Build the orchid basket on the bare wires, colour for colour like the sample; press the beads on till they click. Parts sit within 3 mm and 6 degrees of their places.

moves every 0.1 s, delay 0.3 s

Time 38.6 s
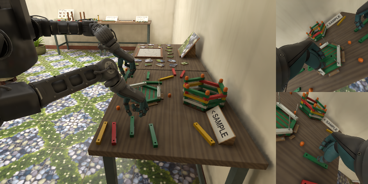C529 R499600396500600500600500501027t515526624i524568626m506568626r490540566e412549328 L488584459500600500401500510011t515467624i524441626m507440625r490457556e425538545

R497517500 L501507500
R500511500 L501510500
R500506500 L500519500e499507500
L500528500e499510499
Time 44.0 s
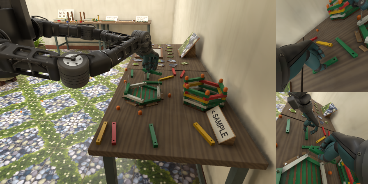C529 R519585480501600503560497580011t515533624i523558626m506559626r490543556e448550390 L521607525500600500400500510027t515474625i524432626m506432625r490460566e414548564

R499528500 L500502500
R500533500
R500532500 L500500500
R500523500e498507501
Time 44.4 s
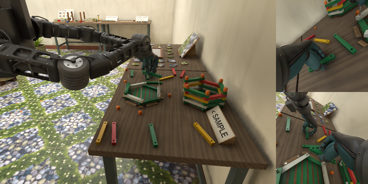C529 R519590480501600503560497580011t515533624i523558626m506559626r490543556e447553390 L520613525500600500401500511027t515474625i524432626m506432625r490460566e414550563

R500514500
hold
hold
hold
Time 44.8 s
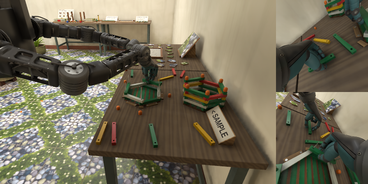C529 R519601480501600503560497580011t515533624i523558626m506559626r490543556e445558390 L520613525500600500401500511027t515474625i524432626m506432625r490460566e414550563

R500500500t501512496i499493497m500494497 Lt500494500i500506500m500505500
Rt500504499i500498499m500498499
Rt500499500i500501500m500501500 Li500507500
Rt500497500i500504500m500503500 Lt500495500i500507500m500505500
Rt500495500i500505500m500505500 Lt500495500i500507500
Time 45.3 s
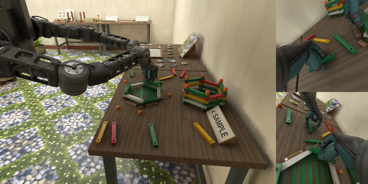C529 R519604480501600503560497580011t515533624i523558626m506559626r490543556e445558390 L520613525500600500401500511025t515473625i524433626m506433625r490460566e414550563

Rt500492500i500510500m500509500r500498504 Lt500500499i500503499m500505500
Rt500495500i500507500m500507500r500497506 Lt500500499i500501499m500502500
Rt501498500r500498508 Lt500491497i499506498m500502499r500500499
Lt501483496i499508498m500504498r500500497
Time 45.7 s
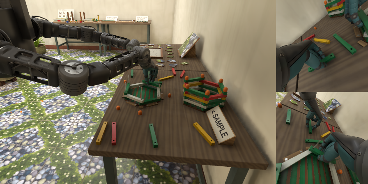C529 R519604480501600503560497580017t514530624i523562626m506562625r490543556e445558390 L520613525500600500401500511013t515468625i524440626m506439625r490460566e414550563

Rr500500504 Lt502479494i498511497m499506497
R500497500 L500498500m499507496r500500497
R500485500 L500485500m499508496r500500497e500492503
R500469500r500500501 L500470500t503482494e499484506
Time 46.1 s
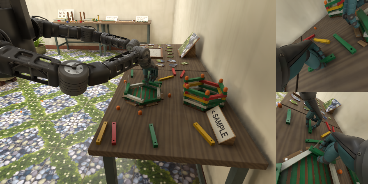C529 R519604480501600503560497580029t515525624i524569626m506569626r490540563e445558390 L520613525500600500401500511011t515468624i524442626m507440625r490460565e414550563

R501457500 L501455500r500500497e499480507
R501454500 L500449501e500480506
R500461500 L500448499500500500500r500499497e499479505
R500472500 L499452500e501479503
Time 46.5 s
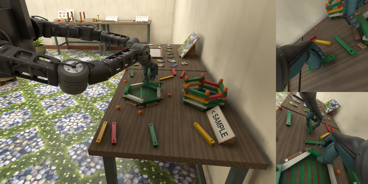C529 R518598480501600503560497580028t515525624i524569626m506569626r490540565e446556390 L520608525500600500401500511010t515467624i524442626m506440625r490460561e414547564

R500487500 L500462500
R500495500 L500473500r500499498
L500487500
hold
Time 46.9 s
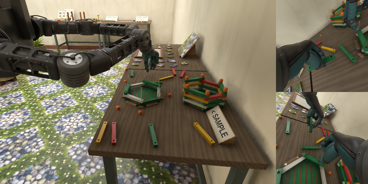C529 R519583480501600503560497580028t515525624i524569626m506569626r490540566e448549390 L520588525500600500401500511010t515467624i524442626m506440625r490459558e414539567

L500500500r500499499
hold
hold
B501502496
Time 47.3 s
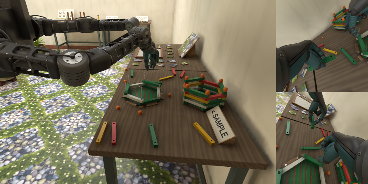C529 R519581480501600503560497580028t515525624i524569626m506569626r490540566e448548390 L520581525500600500401500511010t515467624i524442626m506440625r490458556e414536567

B502508487
B504516472
B507525457
B508533443
B508540433
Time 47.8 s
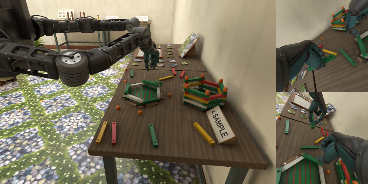C529 R519581478501600503561497579028t515525624i524569626m506569626r490540566e447548390 L521581523500600500401500512010t515467624i524442626m506440625r490457556e415536567

B507544426
B505547422
B502547421
B500546424
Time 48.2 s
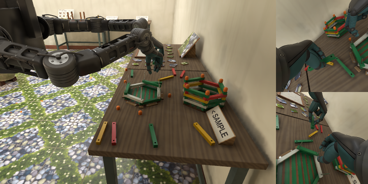C529 R522581466502600503572497569028t515525624i524569626m506569626r490540566e438548388 L531581510500600500404500526010t515467624i524442626m506440625r490457556e432536568

B498541431
Lt504482494i497511496 B496535441
B495527453
B497517466
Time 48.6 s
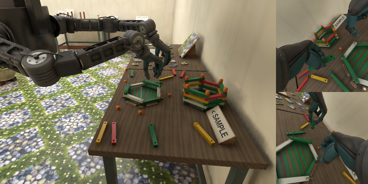C529 R519581446502600503587497549028t515525624i524569626m506569626r490540566e421548390 L538581486500600500413500549010t515467624i524442626m506440625r490457556e454536567

B499507482
hold
hold
hold
